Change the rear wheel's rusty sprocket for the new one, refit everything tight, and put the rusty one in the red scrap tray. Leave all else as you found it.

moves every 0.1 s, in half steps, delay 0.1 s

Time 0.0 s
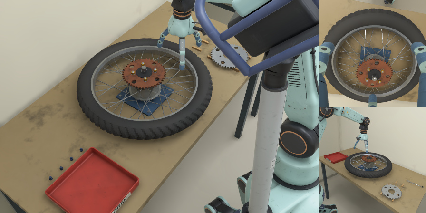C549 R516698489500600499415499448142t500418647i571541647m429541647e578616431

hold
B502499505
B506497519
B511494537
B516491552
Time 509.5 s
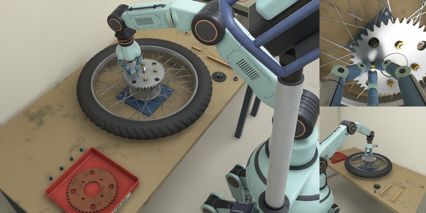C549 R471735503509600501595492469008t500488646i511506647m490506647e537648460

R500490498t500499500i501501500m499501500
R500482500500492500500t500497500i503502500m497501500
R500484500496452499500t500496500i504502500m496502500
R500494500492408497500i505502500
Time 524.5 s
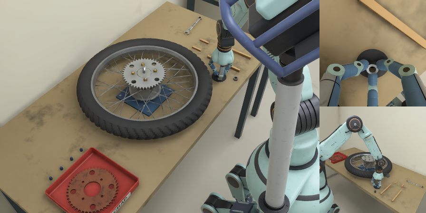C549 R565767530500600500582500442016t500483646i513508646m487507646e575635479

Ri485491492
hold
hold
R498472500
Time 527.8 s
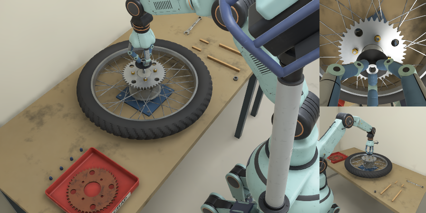C549 R482723504500600500599500487015t500483646i513508646m487507646e550633457

R502514500
R502516500
R500514500
R500510500
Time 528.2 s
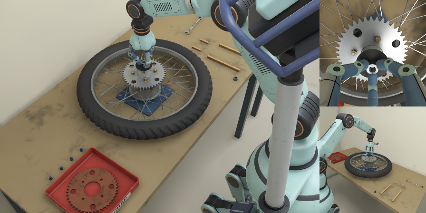C549 R483725504500600500599500487015t500483646i513508646m487507646e550634457

R500508500
R500506500t500512494m514493493
R500506500
hold
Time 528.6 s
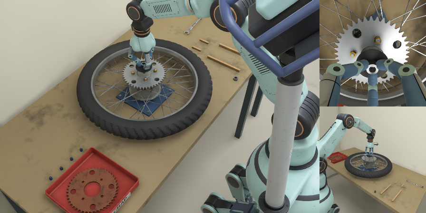C549 R483727504500600500599500487016t500483646i513508646m487508646e549634458

hold
hold
R500512500
R500524500
R500526500
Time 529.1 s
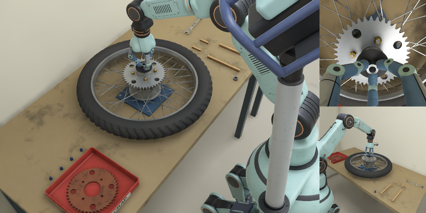C549 R483729504500600500599500487016t500483646i513508646m487508646e549635458

R500522500
R500518500
R500514500
R500508500
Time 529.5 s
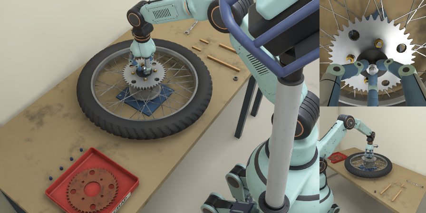C549 R483734504500600500599500487016t500483646i513508646m487508646e548636459

R500506500
hold
hold
Rt500509496i489493494m510494495
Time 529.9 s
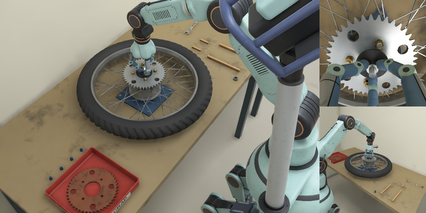C549 R483735504500600500599500487016t500483646i514508646m487508646e547637459

Rt500503498i496497498m504498498
Rt500499500i501500500m499501500
Rt500497500i503501500m497502500
Rt500497500i503502500m497502500
hold
Rt500498500
Rm498501500
R500496500i501501500
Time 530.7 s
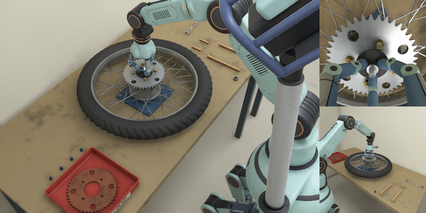C549 R483735504500600500599500487023t500480646i517510646m484509646e547637459

R500474500m498501501
R502448500i502501500m498501500
R519434504500502500500t500500501m498501501
R537434507500498500500t500499501
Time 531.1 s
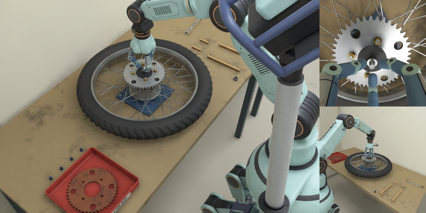C549 R483728504500600500599500487026t500479646i518511646m482511646e549635458

R556458511500472500500i501500501
R566488513500440500500
R571502517500414498500
R573504517500398498500
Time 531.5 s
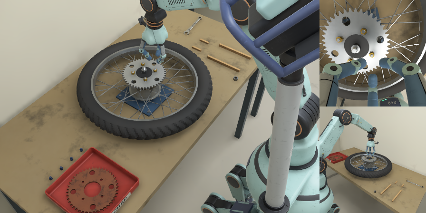C549 R496720507499600500598501517028t500478647i519511647m481511647e557627455

R573504515500390498500
R573504515500386498500
R571504515500386498500
R571504515500388498500
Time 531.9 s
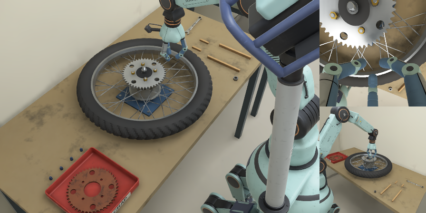C549 R512721511499600500553500585028t500478647i519511647m481511647e565622454

R571504515500390498500
R573504515500390498500
R571504515500392498500
R573504515500390498500
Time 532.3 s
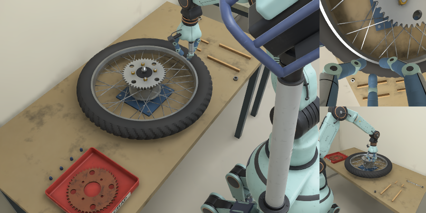C549 R527722514499600500474500597028t500478647i519511647m481511647e572619452

R573504515500390498500
R571504515500392498500
R571504515500392498500
R571504515500392498500
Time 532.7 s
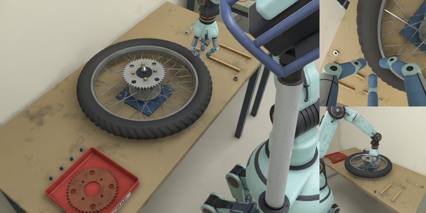C549 R543723518499600500411499546028t500478647i519511647m481511647e577617451

R571504515502394498500
R573504515502394498500
R571508515500404498500
R569516515500420498500
